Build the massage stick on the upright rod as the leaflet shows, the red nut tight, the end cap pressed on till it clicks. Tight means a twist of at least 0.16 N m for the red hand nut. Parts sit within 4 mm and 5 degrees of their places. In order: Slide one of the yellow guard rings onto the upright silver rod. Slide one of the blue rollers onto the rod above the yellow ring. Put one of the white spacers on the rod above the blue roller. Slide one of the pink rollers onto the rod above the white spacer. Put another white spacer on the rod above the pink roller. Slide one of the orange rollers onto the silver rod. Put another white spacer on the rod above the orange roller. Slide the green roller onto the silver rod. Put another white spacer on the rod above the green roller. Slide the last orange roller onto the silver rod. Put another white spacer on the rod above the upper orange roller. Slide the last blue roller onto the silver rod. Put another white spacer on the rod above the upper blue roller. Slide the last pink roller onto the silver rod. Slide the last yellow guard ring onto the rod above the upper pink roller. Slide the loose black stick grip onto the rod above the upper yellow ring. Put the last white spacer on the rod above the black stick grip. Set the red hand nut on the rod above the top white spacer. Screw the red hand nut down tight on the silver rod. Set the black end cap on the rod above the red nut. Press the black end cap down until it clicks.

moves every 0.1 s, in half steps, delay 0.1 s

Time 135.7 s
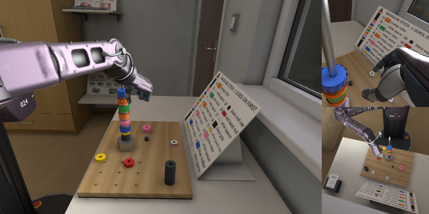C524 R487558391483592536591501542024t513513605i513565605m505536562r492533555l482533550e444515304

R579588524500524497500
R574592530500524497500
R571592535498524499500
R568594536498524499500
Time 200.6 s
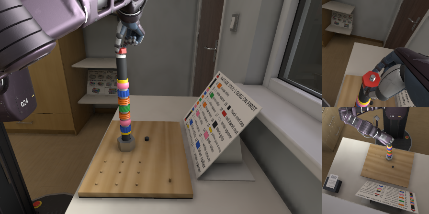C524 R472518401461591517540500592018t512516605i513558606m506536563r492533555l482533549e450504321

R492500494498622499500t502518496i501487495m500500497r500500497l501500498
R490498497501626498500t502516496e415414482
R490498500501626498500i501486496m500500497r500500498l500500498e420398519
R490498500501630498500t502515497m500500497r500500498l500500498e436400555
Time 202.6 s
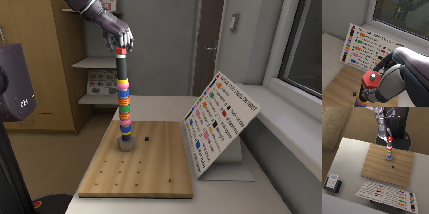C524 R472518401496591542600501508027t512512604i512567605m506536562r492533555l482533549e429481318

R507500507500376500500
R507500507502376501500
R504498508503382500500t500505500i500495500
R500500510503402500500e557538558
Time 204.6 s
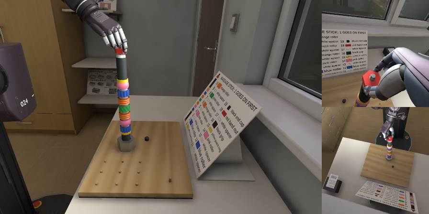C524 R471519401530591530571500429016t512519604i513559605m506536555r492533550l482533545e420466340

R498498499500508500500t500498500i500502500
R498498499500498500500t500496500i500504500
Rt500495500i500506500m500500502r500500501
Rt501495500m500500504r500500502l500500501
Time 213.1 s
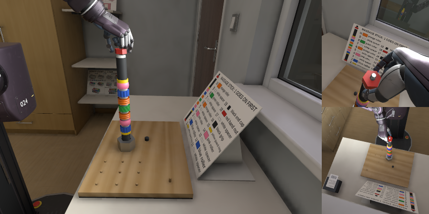C524 R472519401494591541599501513026t512512605i512566605m505536562r491534555l482533550e432485315

R506498509503376500500
R506500509502376501500t500505500i500495500e572562544
R503500510503392500500e561540560
R499500509503416500500t500505500i500495500e546524560
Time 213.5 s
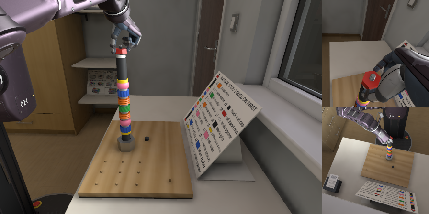C524 R473519401465591523558501581025t512513605i512566605m505536562r492533555l482533550e446501316

R497500505501454498500t500505500i500495500
R496500502500486500500i500495500
R496498499498522499500t500499500i500495500
R497498498498554499500t500504499i501496499
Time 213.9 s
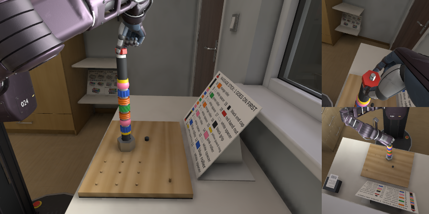C524 R473519402458590510524500597018t513517605i512560605m505536562r492533555l482533550e452504323

R496498495498588499500t501510498i501491498m500500499r500501498l501500498
R492500494500614500500t502517496i502487496m500500497r500500497e423442439
R489498495501624498500e413420460
R488498499501626498500t503517496i502486496m500500497r500500498l501500498e416406494
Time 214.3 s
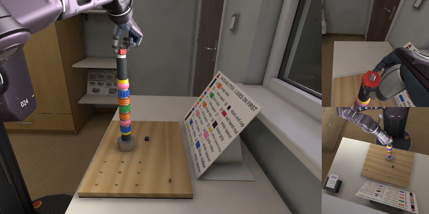C524 R473519401469591528569501572017t512518604i513559605m506536561r492534554l482533549e443498314

R490498500501626498500t503516496m500500497r500500498e426400536
R492500501500630500500r500500498l500500498e448404571
R490498503498632499500i501485496m500500497r500500498l500500498e453402609
R493498507498630499500e450406641
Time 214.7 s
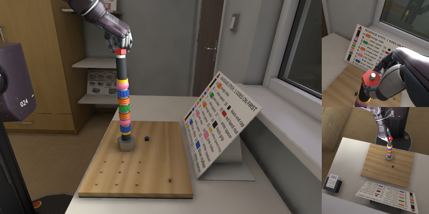C524 R472519401501591542600501496016t512519604i513559605m506536557r492534552l483533547e428480318

R493498507498614499500m500500497r500500498l500500498e446422643
R493498507498588499500t502512497i501488497e444444627
R495498504498550499500t501505499i501495499m500500501r500500499l501500500e460470577
R499498502500516500500t500499500i501501500r500500501l500500501
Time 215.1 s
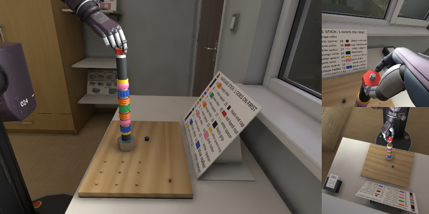C524 R472519401530591530570500429016t512519604i512559605m506536554r492533549l482533544e419465343

R500498500500492500500t500497500i500503500
R501500498500482500500t500495500i500505500
R500500500500472500500t501495500i500506500m500500503r500500502l500500501
R500500500499458502500i500504500m500500505l501499502
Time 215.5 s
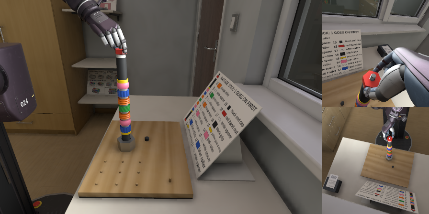C524 R472519401531591529569500427020t512516604i512562605m506536556r492533550l482533545e417464345

R503500500499426502500m500500505l501499502e540544401
R506502499500396500500r500500502l501499502e566582365
R510502497502380501500m500500502e578612362
R511500498502374501500r500500502l500500501
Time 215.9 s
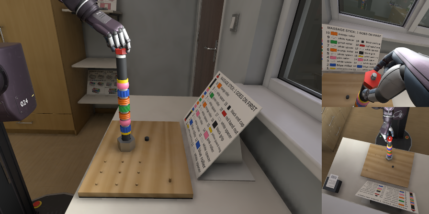C524 R471519401514591539594500465026t513512604i512566605m506536561r492533552l483532547e424472328

R509498501500376500500l500500501
R507498507501378498500
R506500509503378500500r500500501l500500501
R506500509502376501500t500504500i500497500r500501501l500501501
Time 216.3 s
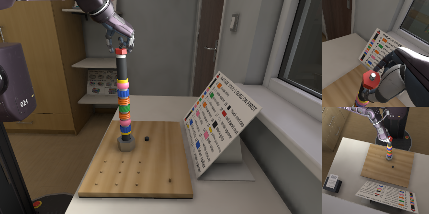C524 R472519401480591536589501546026t513512604i512566605m506536562r492533554l482532549e437493312

R503500507503390500500t500505500i500495500e565548553
R500500507503412500500t500505500
R497498505501446498500t500504500i500495500
R495500504498478499500t500504500i500495500
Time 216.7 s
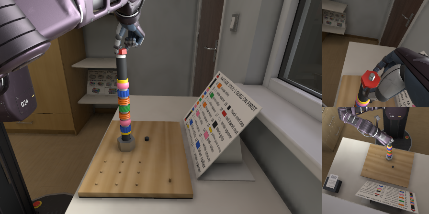C524 R473519401460590515537500593020t513516604i512562605m506536562r492534555l482533550e450504320

R497500500498516499500
R497500498498546499500t500501500i500498500
R496500495498582499500t501507499i501493499m500501499r500500499
R493500495500608500500t502513498i502488497m500500497r500500497l500500498e428446439
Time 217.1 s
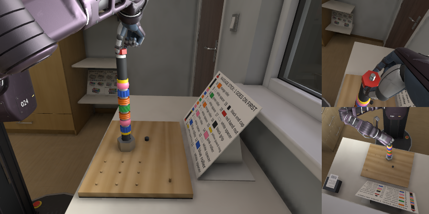C524 R473519401461591516539501592018t512517604i512560606m506536562r492534555l482533550e450504320

R491498496501622498500t502515497i502485496
R488498499501624498500t502516496i502484495m500500497
R489498502501624498500m500500497r500500498l501500498
R490498503501626498500i502485496r500500498e437396568
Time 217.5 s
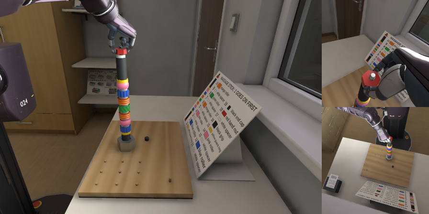C524 R472519401483591538592501540016t512518604i513559605m506536559r492534552l482533548e436491312

R490498503500630500500m500500497l501500498e441392605
R492498504498632499500r499500498l500500498e442398638
R493498507498616499500e442416645
R494498505498594499500t502514497i501486496m500500498r500500498e447442631
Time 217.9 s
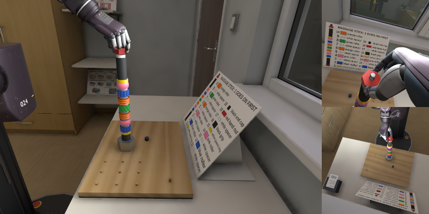C524 R472519401517591538591501458016t512519604i513559605m506536556r492534550l483533546e424472329

R495498504498556499500t501506499i500494499m500500499r501500500e463468584
R499498502498522499500t500499500i500501500m500500501r501500501l501500501
R499498502500502500500t500497500i501503500
Rt500496500i501504500l500500501
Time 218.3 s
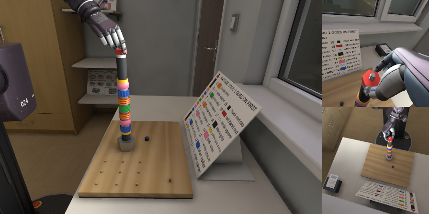C524 R472519401532591527564500424017t512518604i513560606m506536554r492534550l482533545e417464347

R499500502500498500500t500494500i500506500m500500503r499500502l500500501
Rt501496500m500500504l500500502
Rt501498500m500500505l500500503
R499500502500492500500m500500504r500500502l500500503
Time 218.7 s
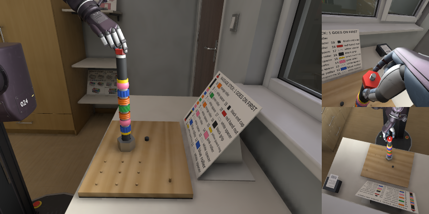C524 R472519401532591528565500424026t512513604i513565606m506536558r492534552l482533547e417464346

R500500500500470500500
R501500498499440502500r500500502
R505500496499406502500m500500501r500500502l500500501e547558374
R507500497502384501500e571596354
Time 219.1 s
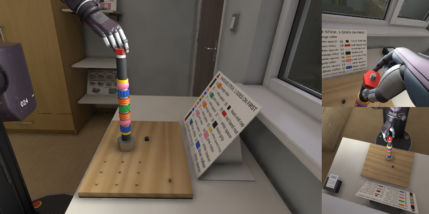C524 R472519401526591533579500438026t513512604i513566605m506536562r492534554l482533549e419466339

R508500499502374501500e580622363
R510500500500372500500
R509500504501374498500
R507498507503376500500
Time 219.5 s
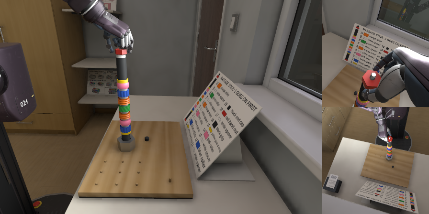C524 R472519401493591541599501514026t513512604i513566605m506536562r492534555l482533550e433486315

R506498509502376501500
R506500509502376501500t500505500i500495500e571558548
R503500510503394500500e559536559
R499500509503420500500t500505500i500495500e542522554
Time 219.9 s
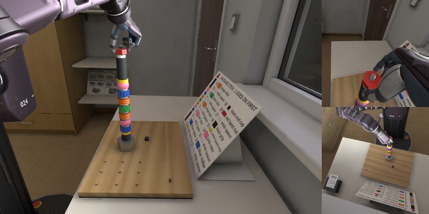C524 R473519401464591523556502583025t513513604i513566606m506536562r492534555l482533550e446502316

R495500504501456498500t500504500i500495500
R496500502500490500500t500504500i500494500
R496498499498526499500t500504500
R497498498498556499500t500503499i500496499
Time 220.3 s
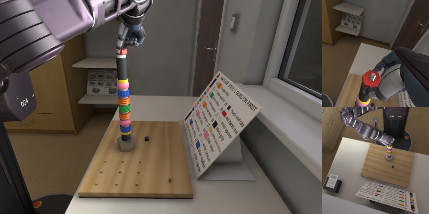C524 R473519402458590510524500597018t513517605i513560606m506536562r492534555l482533550e452504323

R495498494498590499500t501509498i501491497m500500498r500500499l500500499e440462436
R495500494500616497500t502514497i501486496m500500497r500500497l500500498e421440439
R491498496501626498500t502516497l501500498e413422463
R488498499501626498500i501486496m500500497l501500498e418408501
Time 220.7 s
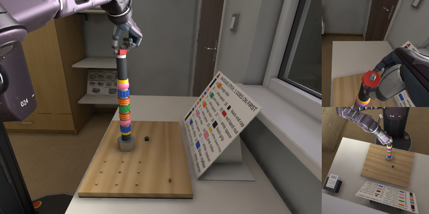C524 R473519401470591528571501571017t512518604i513558605m506536561r492534554l482533549e442498313

R489498502500628500500i502486496m500500497r500500498l501501498
R492500501500630500500r500500498e450404575
R492498504501632498500m500500497r500500498l500500498e453404611
R492498504500630497500e450408641
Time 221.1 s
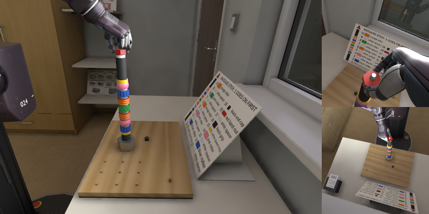C524 R472519401501591542600501494016t512519604i512558605m506536557r492534551l483534547e428480319

R493498507498610499500m500500497r500500498l500500498e447424641
R493498507498586499500t502511498i502489498e447446624
Rt501504499i501496499m500500501r500501500l500501500e464472572
R497498500500512500500t500499500i500501500r500500501l500500501
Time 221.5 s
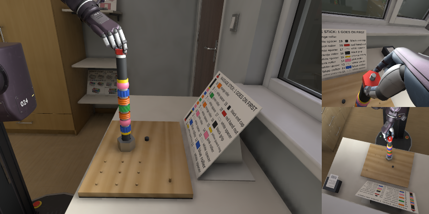C524 R472519401530591529570500428016t512519604i512558605m506536554r492534549l482534545e419465343

R498500499500492500500t500497500i499503500
R500500500500482500500t500495500i499505500
R502500501500470500500t501494500i500506500m500500503r500500502l500500501
R502500501499454502500t501496500m500500505r500500503l500500502
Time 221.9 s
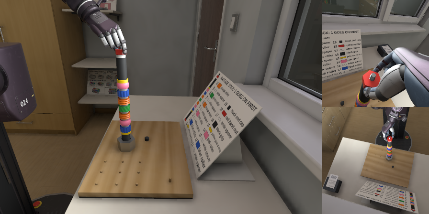C524 R472519401531591529569500427020t512516604i512562605m506536556r492534550l482534546e417464345

R504500498499424502500r500500503l500500502e542548395
R506500499500394500500m500500504r499501503l500500502e570588363
R508500496502378501500r500500502
R510500497502376501500r500500502l500500501
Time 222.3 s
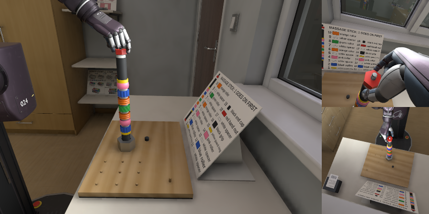C524 R471519401513591539594500467026t513512604i512566605m506536561r492534553l482534548e425473327

R508500503500376500500l500500501
R507500507501378498500l501499502
R507500510503376500500
R506500509502376501500t500505500i500495500
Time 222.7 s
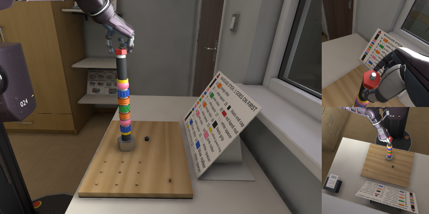C524 R472519401480591536588501547027t513512604i512567605m506536562r492534555l482533549e437493312

R504500508503392500500
R500498507503414500500t500505500i500495500e550530557
R497498505501450498500t500504500i500495500
R495498504498482499500t500504500i500495500
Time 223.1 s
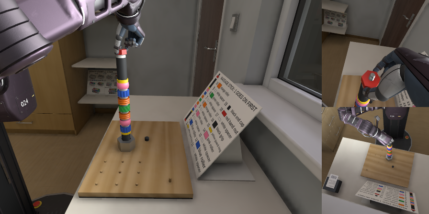C524 R473519401460590515535500594020t513516604i512562605m506536562r492534555l483533550e451505320

R496500499498518499500t500504500i500495500
R497500498500550500500t500502499i500497499
R496500495500584500500t501508498i501492498m499500499r500500499l500500499
R493500495498610499500t502514497i502487496m500500497r500500497l500500498e428446442
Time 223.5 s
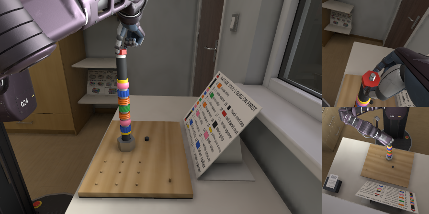C524 R473519401461591517541501591018t512517605i512559606m506536562r492534555l483533550e449504319

R491500496500622497500t502515497i502485496e419422462
R488498499501624498500t502515497m500500497l501500498e421410493
R490498500503626500500m500500497r500500498l501500498e431402532
R490500503500626500500r500500498e439396572
